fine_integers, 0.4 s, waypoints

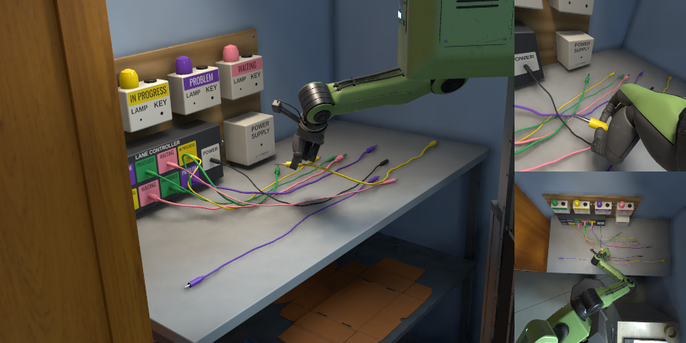R 313 -431 919, 31 1 -95, -20 -98 -8, 2, tips 18 35 106, 18 58 108, 6 44 63, -10 43 56. Base. Camera 264 970 1455, 9 -93 -36, -100 -8 -6
31318,-43103,91921,-30408,3204,-4877,156,1801,3451,10578,1839,5764,10757,635,4449,6300,-1030,4284,5614,0,0,0

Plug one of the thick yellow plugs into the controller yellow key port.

33708,-48351,93957,-29776,10819,-6109,0,1976,4935,9705,2175,4276,9864,634,4399,6365,-1027,4240,5630,0,0,-8
